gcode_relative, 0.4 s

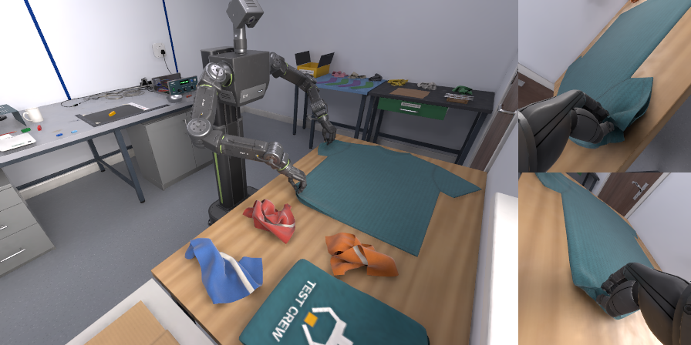R 556 -242 808, 0 0 -100, 70 71 0, 0, tips 15 39 102, 17 51 106, 4 48 105, -11 44 103, -23 45 92. L 455 231 808, 0 0 -100, -98 17 0, 0, tips 16 -38 102, 19 -50 106, 6 -45 104, -11 -41 102, -23 -43 92. Base. Camera 975 -952 1412, -55 63 -54, 77 64 -3

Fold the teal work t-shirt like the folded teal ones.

T1 G91 G1 X-20.3 Y-0.1 Z2.8
T2 G91 G1 X-20.5 Y-0.2 Z4.4
